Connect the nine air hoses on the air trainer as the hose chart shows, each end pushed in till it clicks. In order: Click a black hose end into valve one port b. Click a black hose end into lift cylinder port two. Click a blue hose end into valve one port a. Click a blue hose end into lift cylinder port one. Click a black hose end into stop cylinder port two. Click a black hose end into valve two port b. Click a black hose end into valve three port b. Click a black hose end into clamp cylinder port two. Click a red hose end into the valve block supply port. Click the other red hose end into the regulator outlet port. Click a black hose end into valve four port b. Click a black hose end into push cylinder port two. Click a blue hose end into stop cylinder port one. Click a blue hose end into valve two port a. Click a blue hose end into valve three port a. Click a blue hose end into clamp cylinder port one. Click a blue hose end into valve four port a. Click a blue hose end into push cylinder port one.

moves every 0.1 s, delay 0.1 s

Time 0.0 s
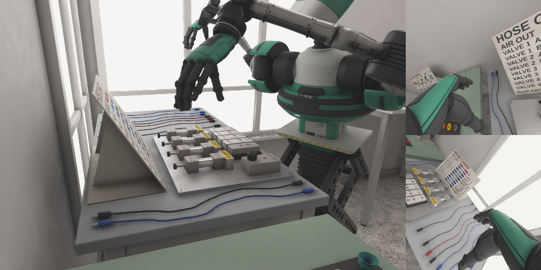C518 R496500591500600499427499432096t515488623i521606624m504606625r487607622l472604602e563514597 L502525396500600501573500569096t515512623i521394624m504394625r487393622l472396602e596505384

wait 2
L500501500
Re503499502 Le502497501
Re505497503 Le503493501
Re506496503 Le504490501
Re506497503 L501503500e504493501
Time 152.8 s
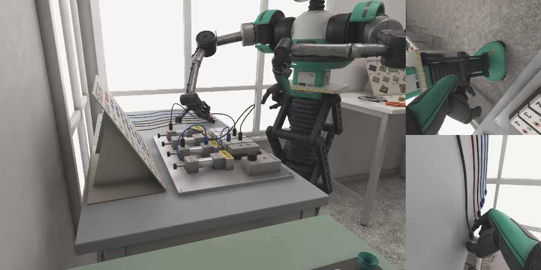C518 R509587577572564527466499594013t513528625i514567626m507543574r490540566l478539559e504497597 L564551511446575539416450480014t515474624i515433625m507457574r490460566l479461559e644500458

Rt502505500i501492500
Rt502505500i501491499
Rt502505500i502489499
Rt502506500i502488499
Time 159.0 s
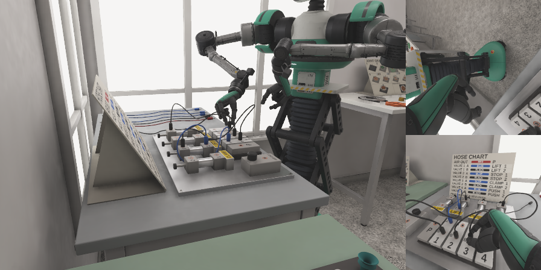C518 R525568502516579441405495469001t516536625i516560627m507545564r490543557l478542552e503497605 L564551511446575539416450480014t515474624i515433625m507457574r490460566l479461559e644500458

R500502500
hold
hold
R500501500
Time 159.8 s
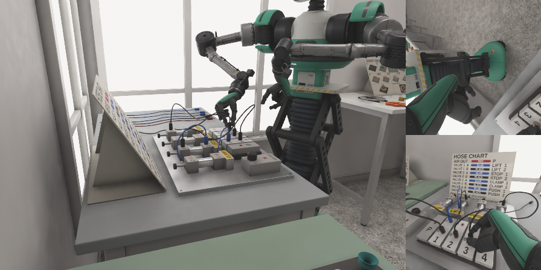C518 R525569502516579441405495469001t516537625i516560627m507545564r490543557l478542552e503497604 L564551511446575539416450480014t515474624i515433625m507457574r490460566l479461559e644500458

Rt501519493i503480493l500500499
Rt501519492i504477492
Rt501520492i504476491
hold
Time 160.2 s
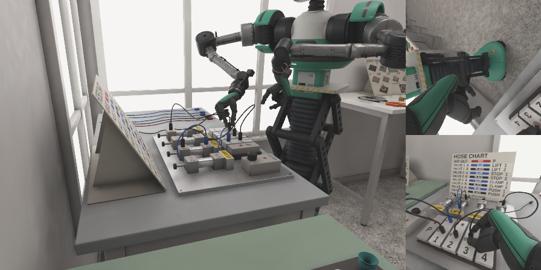C518 R525569502515579441405495469000t515537624i515560627m507545563r490543556l478542551e503497604 L564551511446575539416450480014t515474624i515433625m507457574r490460566l479461559e644500458

Ri504477492
Rt502527489i505472489
R500501501t503530486i506468486
R500502501500500501500t503530486
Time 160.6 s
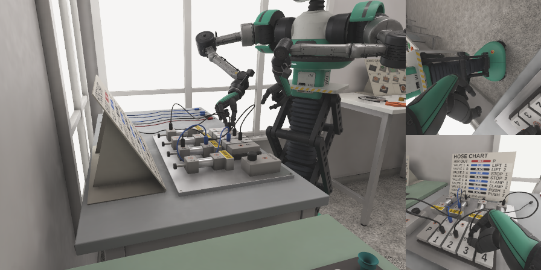C518 R525569502516579441405495469000t515538624i516560627m507545563r490543556l478542551e503497604 L564551511446575539416450480014t515474624i515433625m507457574r490460566l479461559e644500458

R500503501t503529487
R500503500
R500504500
R500504500
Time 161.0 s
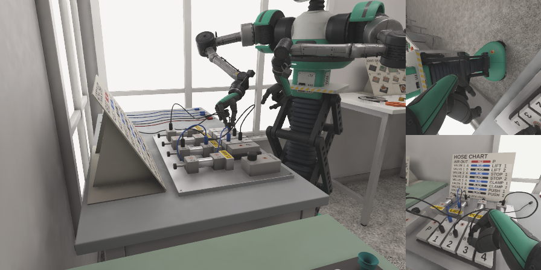C518 R525569503515579440405494469000t515538624i516560627m507545563r490543556l478542551e504497604 L564551511446575539416450480014t515474624i515433625m507457574r490460566l479461559e644500458

R500505501
R500505500
hold
hold
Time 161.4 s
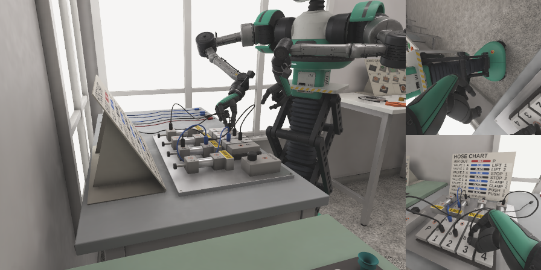C518 R525570503515579440405494469000t515538624i516560627m507545563r490543556l478542551e504498604 L564551511446575539416450480014t515474624i515433625m507457574r490460566l479461559e644500458

hold
R501504500t503530486i506466485
R501504499t503531485i506465484
R501506499t504531485
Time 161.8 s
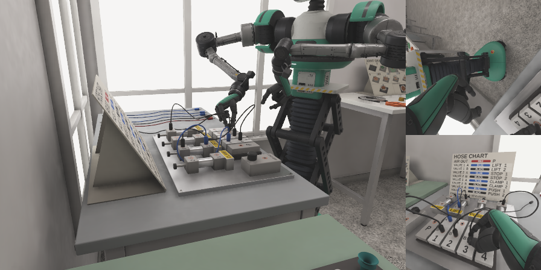C518 R525570502515579440405494469000t515538624i516560627m507545563r490543556l478542551e504498604 L564551511446575539416450480014t515474624i515433625m507457574r490460566l479461559e644500458

R501508501
R501510502
R500512502t503531485i506464483
R501512501
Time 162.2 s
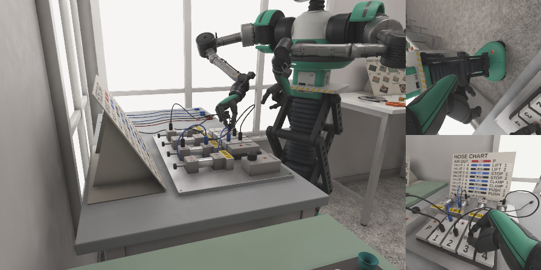C518 R525571502514579440405493469000t516539624i516560628m507545563r490543556l478542551e504499604 L564551511446575539416450480014t515474624i515433625m507457574r490460566l479461559e644500458

R501512502t502529486i506462481
R501510501
R501511501
hold
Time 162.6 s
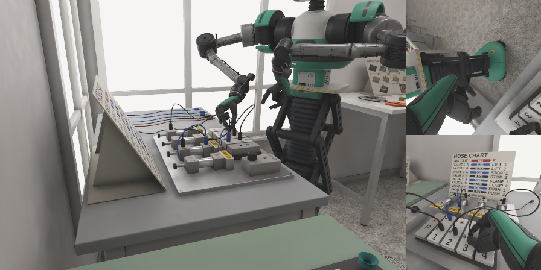C518 R525572503514578440405493469000t516538624i516560628m507545563r490543556l478542551e504499604 L564551511446575539416450480014t515474624i515433625m507457574r490460566l479461559e644500458

hold
hold
R501506501
R500503501
R500500501
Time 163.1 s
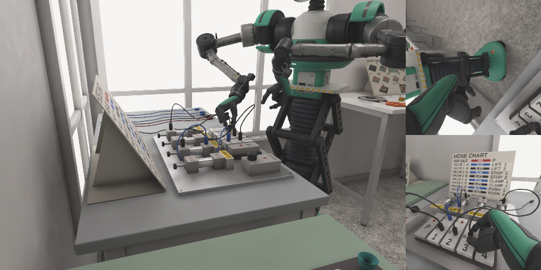C518 R525572503514579440405493469000t517538624i517560628m507545563r490543556l478542551e504499604 L564551511446575539416450480014t515474624i515433625m507457574r490460566l479461559e644500458

R500497501
R500497501
hold
hold
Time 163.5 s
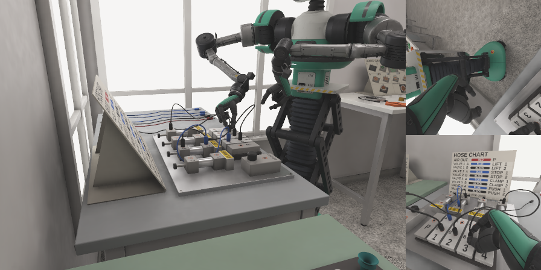C518 R525571503515579441405494469000t515538624i516560627m507545563r490543556l478542551e504499604 L564551511446575539416450480014t515474624i515433625m507457574r490460566l479461559e644500458

R500499501t502516494i503480493
Rt501500500i500499500
Rt500499500i500501500
R500498501t500499500i499501500
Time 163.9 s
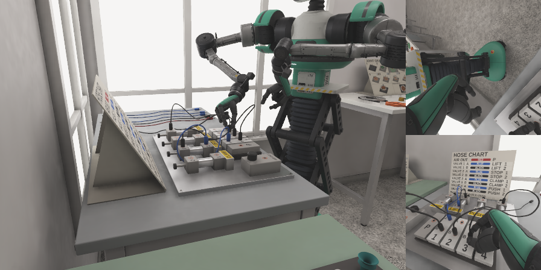C518 R525571503515579441405494469002t516536625i516562628m507545563r490543556l478542551e504499604 L564551511446575539416450480014t515474624i515433625m507457574r490460566l479461559e644500458

R499494504t500498499i500501499
R497488510t500498499i500503499
R493479517t499492499i498511498m500499504r500498503l500499503
R488472521t499490501i498512497m500498507r500497504
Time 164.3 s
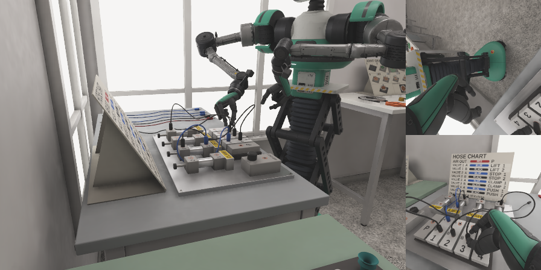C518 R524567507515579441405494469005t515533624i516563628m507544564r490543556l478541551e504496610 L564551511446575539416450480014t515474624i515433625m507457574r490460566l479461559e644500458

R481466523502498502500t500493501i499507498m500499509r500498506l501498506
R474464523505496506500i500501499r500499503l501499504
R466466518510493511500i500498500r500500502l500500503
R460470512514490515500m499500502r500500502l500500502
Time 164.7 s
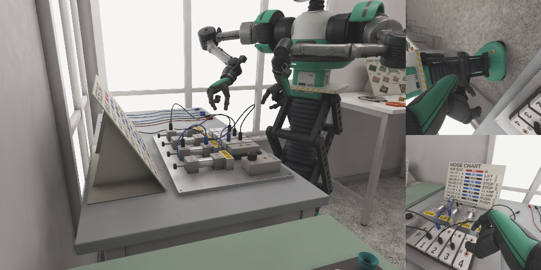C518 R513553516511584447408489463015t515526625i515569626m507543572r490540562l478540557e507488627 L564551511446575539416450480014t515474624i515433625m507457574r490460566l479461559e644500458

R456474506516488517500i500498500
R456478502517487519500m500500502r500500502
R457483499518487519500r500500502l501500501e497489494
R459486497518487520500r500500502e495489488
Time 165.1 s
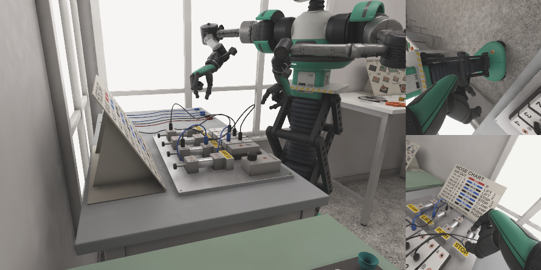C518 R495544518496595469420478443014t515526625i515568626m506543574r490540564l478540558e508483629 L564551511446575539416450480014t515474624i515433625m507457574r490460566l479461559e644500458

R460487496518487520500r500500502e494488486
R463489496518487520500l500499501
R466490496518487520500
R470492496518487520500
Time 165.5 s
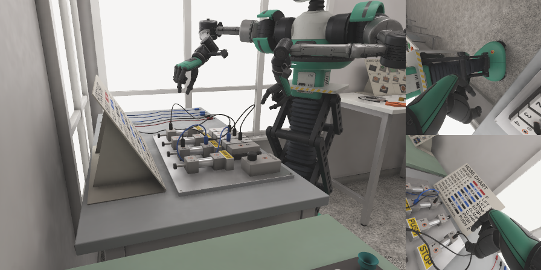C518 R478539517472596491440476424014t515526625i515567626m507543574r490540566l479539560e506479623 L564551511446575539416450480014t515474624i515433625m507457574r490460566l479461559e644500458

R476494497516488519500
R482496498515489517500
R489497498511492513500
R495498499507494508500
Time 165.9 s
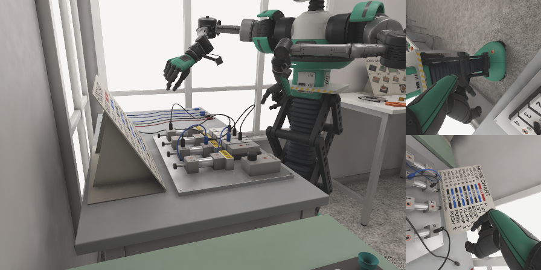C518 R469537516451587504458481411014t515526625i515567626m507543574r490540566l478539560e504477618 L564551511446575539416450480014t515474624i515433625m507457574r490460566l479461559e644500458

R499500500504497504500
hold
hold
L500494500
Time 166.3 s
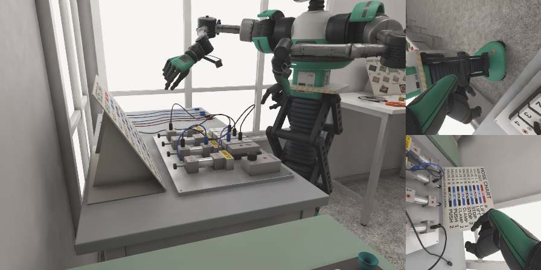C518 R469537517448585506461483409014t515526625i515567626m507543574r490540566l478539560e504477618 L564551511446575539416450480014t515474624i515433625m507457574r490460566l479461559e644500458

L500488500
L500480500
L500474500
L500470500
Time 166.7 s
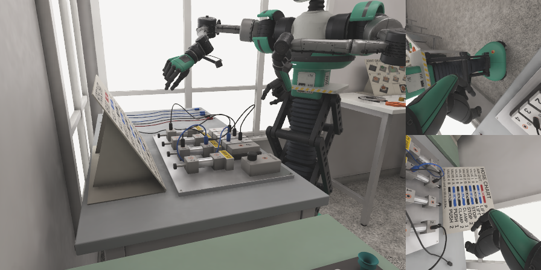C518 R469537516448585506461483409014t515526625i515567626m507543574r490540566l478539560e504477618 L564544511446575539416450480014t515474624i515433625m507457574r490460566l479461559e643498457

L500472500
L500478500
L500486501501500500500e499491499
L500493500
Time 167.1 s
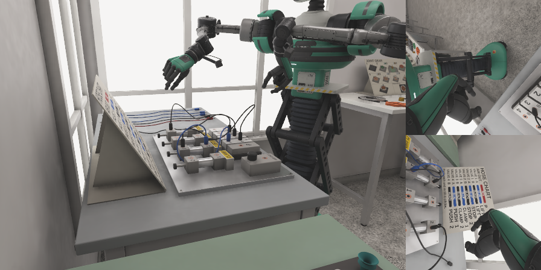C518 R469537516448585506461483409014t515526625i515567626m507543574r490540566l478539560e504477618 L564535511446575539416450480014t515474624i515433625m507457574r490460566l479461559e643493457

hold
hold
hold
B502500500
B508501500
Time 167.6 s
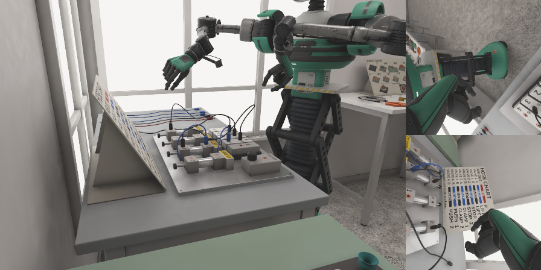C518 R469537516448585506461483409014t515526625i515567626m507543574r490540566l478539560e504477617 L564534511446575539416450480014t515474624i515433625m507457574r490460566l479461559e643493456

B517501500
B526502500
B532502500
L497501497 B534502499
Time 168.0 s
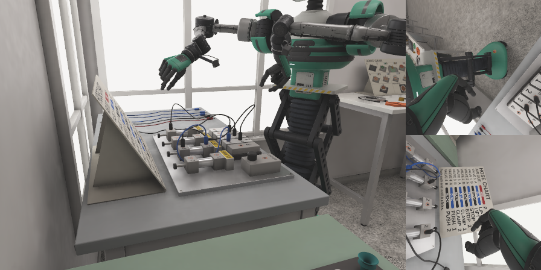C518 R463537509448585506461483409014t515526625i515567626m507543574r490540566l478539560e498477610 L558534504446575539416450480014t515474624i515433625m507457574r490460566l479461559e637493449

B533502499
B530502500
B524502500
B516501500
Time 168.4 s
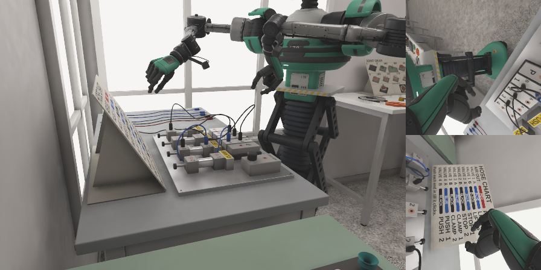C518 R455537499448585506461483409014t515526625i515567626m507543574r490540566l478539560e491477600 L550534493446575540416450480014t515474624i515433625m507457574r490460566l479461559e629493439

hold
hold
hold
hold
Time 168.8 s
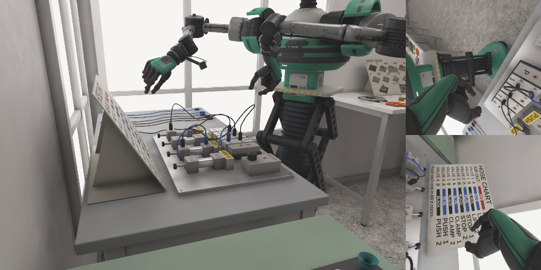C518 R454537498448585506461483410014t515526625i515567626m507543574r490540566l478539560e490477599 L549534492446575539416450480014t515474624i515433625m507457574r490460566l479461559e628493438

hold
hold
hold
hold
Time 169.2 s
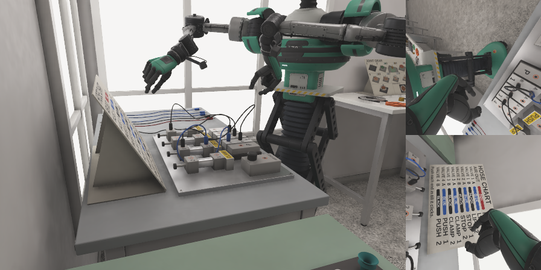C518 R454537497448585506461483409014t515526625i515567626m507543574r490540566l478539560e490477599 L549534492446575540416450480014t515474624i515433625m507457574r490460566l479461559e628493438

hold
R496499506497502497500 L500499500501498500500
R490500511495504494500 L497500497502495500500
R482502522494506493500 L494500494503493500500
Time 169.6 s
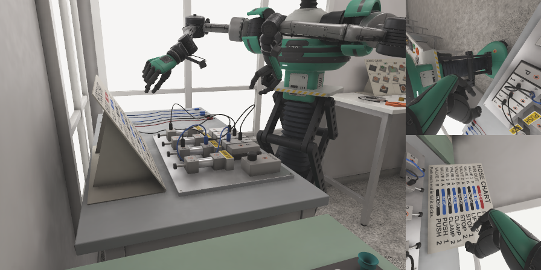C518 R452537500452587504458481411014t515526625i515567626m507543574r490540566l478539560e490478601 L549534492445574539416451476014t515474624i515433625m507457574r490460566l479461559e628493438

R476504531495506493500 L491499491504491501500
R471508539497505496500 L488498488505490501500
R469513541500503499500 L486498486505490501500
R470519541504501502500 L484498484505490501500
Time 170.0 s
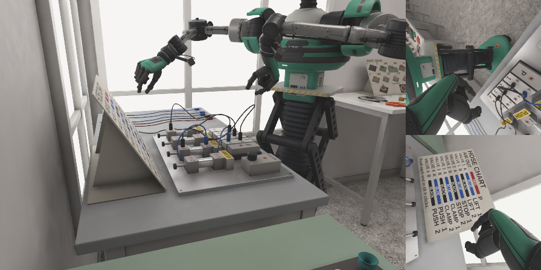C518 R441540514457590504451480415014t515526625i515567626m507543574r490540566l478539560e494481613 L544534487439571536421452462014t515474624i515433625m507457574r490460566l479461559e630494437

R471523540507500504500 L482498482505489501500
R473528537509499507500 L481498481505489500500
R476533534512497511500 L481498481505489500500
R481541529515495514500 L481498481505488501500
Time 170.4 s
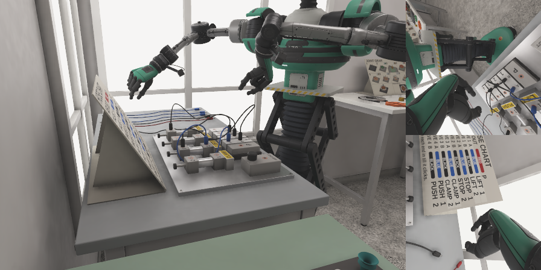C518 R429552530448584514454487412014t515526625i515567626m507543574r490540566l478539560e497484618 L536533479434569531428455447014t515474624i515433625m507457574r490460566l479461559e628495438

R486546524516495516500 L482498483505487501500
R493546514515495515500 L485498486505488501500
R498541506513495513500 L490499490504491501500
R501530501508497508500 L495499495503494501500
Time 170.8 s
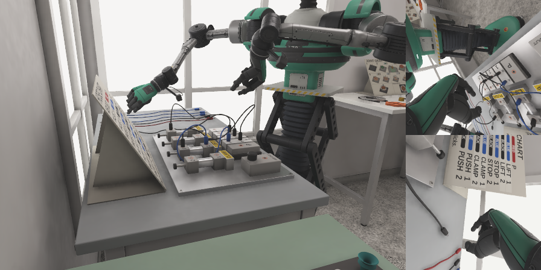C518 R425570538431567526462498407014t515526625i515567626m507543574r490540566l478539560e494488612 L529532473429566525438459433014t515474624i515433625m507457574r490460566l479461559e628497438

R502519500503499504500 L498499498501496501500
R501509500
R501504500 L501500500500499500500
hold
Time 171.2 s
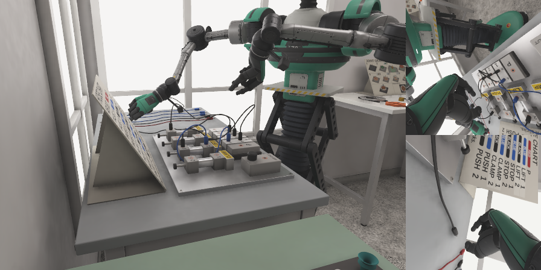C518 R425575538428564528463499407014t515526625i515567626m507543574r490540566l478539560e493490609 L529532472428565523441459430014t515474624i515433625m507457574r490460566l479461559e629497438

hold
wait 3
R501504500
R502510500
R503517499e497502491
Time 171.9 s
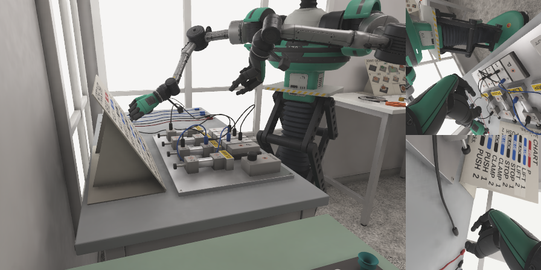C518 R425576538429564528463499407014t515526625i515567626m507543574r490540566l478539560e493491608 L529532472428565523441459430014t515474624i515433625m507457574r490460566l479461559e629497438

R504520498
R502519499
R502517500
R501513500
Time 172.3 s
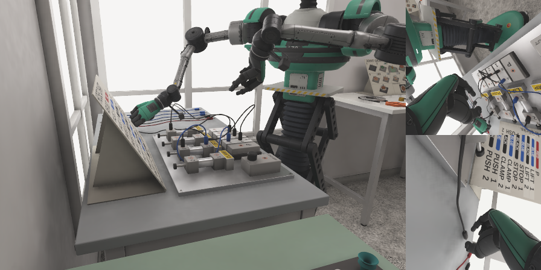C518 R426584538429564528463499407014t515526625i515567626m507543574r490540566l478539560e491494603 L529532472428565523441459430014t515474624i515433625m507457574r490460566l479461559e629497438

R501510500
R500505500
hold
Rt502501500
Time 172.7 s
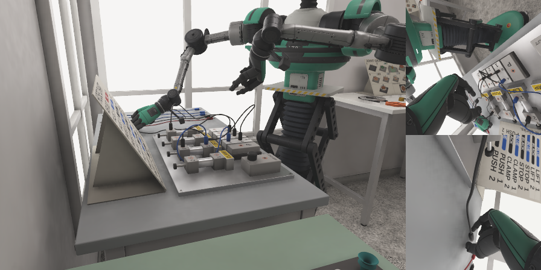C518 R426587538428564528463499407014t513526625i515567626m507543574r490540566l478539560e491495602 L529532472427565523441459430014t515474624i515433625m507457574r490460566l479461559e629497438

hold
Rt502504500i500497500
R500504501t502506500i501494500
R500505501t502506500
R500506501t502506500i501493500
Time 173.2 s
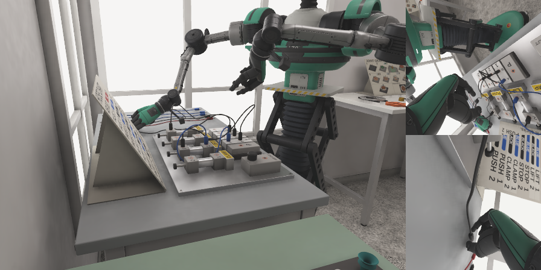C518 R426587537428564528463498407009t513530625i515565626m507543574r490540566l478539560e491495602 L529532472427565523441459430014t515474624i515433625m507457574r490460566l479461559e629497438

Rt502506500i501492500
Rt502506499i501492499
Rt501506500i501490499
Rt501505500i501489499
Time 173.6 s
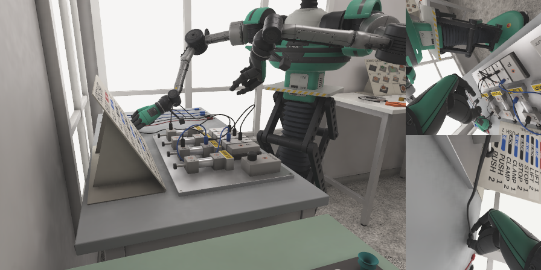C518 R426586537428563527463498407002t514535624i515562627m507543574r490540566l478539560e491495601 L529532472427565523441459430014t515474624i515433625m507457574r490460566l479461559e629497438

Rt501500500
Rt502505498i502489496m500500499
Rt503510496i503485494m500500497r500500497l501501498
Rt502514495i503482493
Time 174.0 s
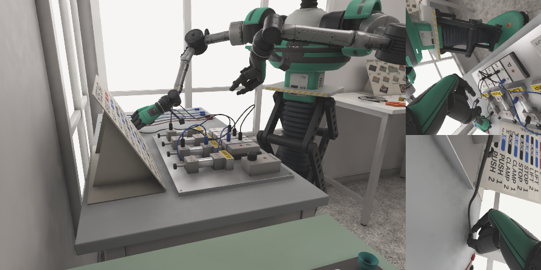C518 R426586537427563527463498407001t514536624i515561627m507543573r490540565l479539559e491495601 L529532472427565523441459430014t515474624i515433625m507457574r490460566l479461559e629497438

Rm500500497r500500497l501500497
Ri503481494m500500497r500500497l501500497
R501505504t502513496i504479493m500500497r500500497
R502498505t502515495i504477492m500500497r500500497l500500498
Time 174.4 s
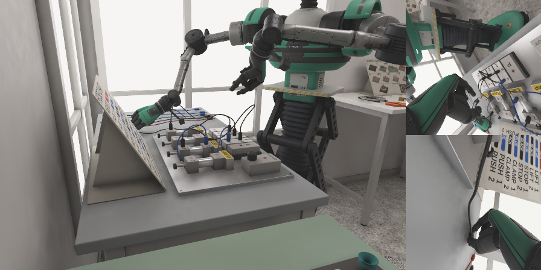C518 R426586537428563527463498407000t515537624i515561627m507543569r490540561l479539556e491495601 L529532472427565523441459430014t515474624i515433625m507457574r490460566l479461559e629497438

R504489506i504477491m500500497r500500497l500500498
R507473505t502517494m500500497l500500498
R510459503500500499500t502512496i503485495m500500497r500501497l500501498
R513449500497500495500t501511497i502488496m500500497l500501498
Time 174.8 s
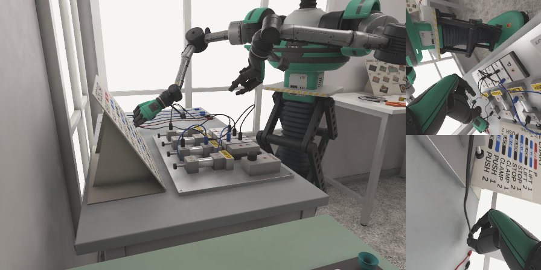C518 R429577539429564527463499407001t514535625i516558626m507544566r490540558l479540553e493491610 L528532472428565523441459430014t515474624i515433625m507457574r490460566l479461559e629497438

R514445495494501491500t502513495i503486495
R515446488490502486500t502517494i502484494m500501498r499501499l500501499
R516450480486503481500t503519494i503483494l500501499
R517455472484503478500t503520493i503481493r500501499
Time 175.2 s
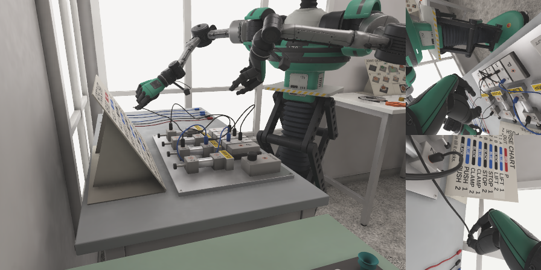C518 R436556534443580519460493409001t514535624i516558626m507544563r490541557l478541551e498486620 L529532472428565523441459430014t515474624i515433625m507457574r490460566l479461559e629497438

R519461465482502476500r500502499
R520469459482501475500t503518493
R520476455482501475500
R521483452482500476500t505515495i500484494
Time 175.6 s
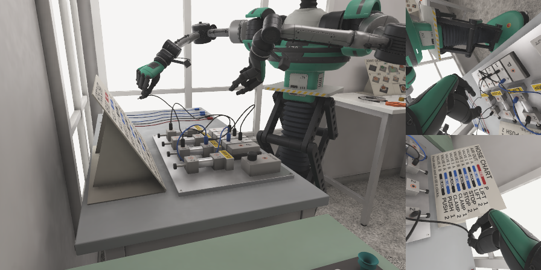C518 R445543517474596497454485412000t513538624i518557626m507545563r490543556l478541551e496484617 L529532472428565523441459430014t515474624i515433625m507457574r490460566l479461559e629497438

R521489452483500476500t505516494i500483493
R521494452484499478500t506516494i501482493
R522497451485498479500i503483493e488499470
R523500451487498481500e489500468
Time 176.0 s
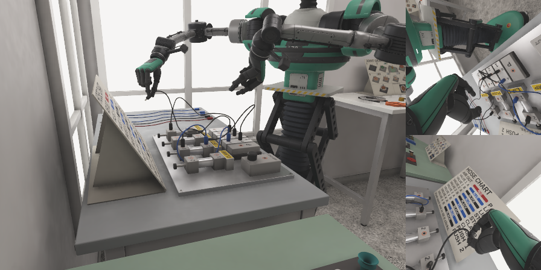C518 R455540496505597474450481416000t516537624i516557626m507545563r490543556l478541551e492483606 L529532472428565522441459430014t515474624i515433625m507457574r490460566l479461559e629497438

R523502450488497482500e490503466
R524506450489496483500
R524508450491496484500
R525508451492496485500t502517494
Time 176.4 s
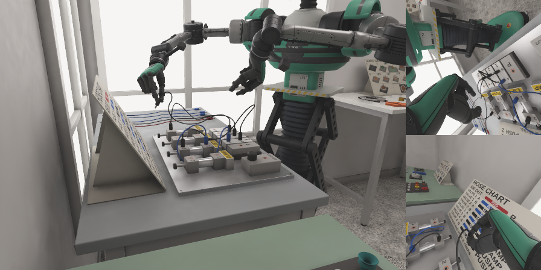C518 R465541474530587462449480416000t516536624i516557626m507545563r490543556l478541551e488486591 L529532472428565523441459430014t515474624i515433625m507457574r490460566l479461559e629497438

R526510451494495487500
R527512452496494488500
R528514453498494489500e506521451
R529517454502493490500
